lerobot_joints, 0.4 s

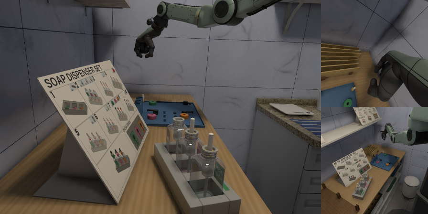R joints 26 60 40 4 -63 -6, 845 -333 245, 0 0 -100, 94 -35 0, 11, tips 22 35 128, 24 78 131, 8 52 90, -13 48 80. Torso joints 708. Base. Camera 295 766 341, 36 -89 -28, -92 -39 4
{"j1.pos": 25.7, "j2.pos": 59.9, "j3.pos": 40.2, "j4.pos": 3.8, "j5.pos": -63.3, "j6.pos": -5.8, "grip.pos": 10, "thumb_x.pos": 22.4, "thumb_y.pos": 35.1, "thumb_z.pos": 128.3, "index_x.pos": 23.7, "index_y.pos": 78.1, "index_z.pos": 130.7, "middle_x.pos": 8.3, "middle_y.pos": 52.4, "middle_z.pos": 89.7, "ring_x.pos": -13.4, "ring_y.pos": 48.4, "ring_z.pos": 79.7, "t1.pos": 707.5, "forward.pos": 0.0, "left.pos": 0.0, "turn_left.pos": 0.0}

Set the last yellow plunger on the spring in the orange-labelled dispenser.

{"j1.pos": 25.7, "j2.pos": 59.9, "j3.pos": 40.9, "j4.pos": 3.8, "j5.pos": -63.9, "j6.pos": -5.8, "grip.pos": 10, "thumb_x.pos": 22.5, "thumb_y.pos": 34.9, "thumb_z.pos": 128.3, "index_x.pos": 23.7, "index_y.pos": 77.6, "index_z.pos": 130.4, "middle_x.pos": 8.3, "middle_y.pos": 52.3, "middle_z.pos": 89.4, "ring_x.pos": -13.4, "ring_y.pos": 48.5, "ring_z.pos": 79.3, "t1.pos": 668.9, "forward.pos": 0.1, "left.pos": 0.0, "turn_left.pos": 0.0}
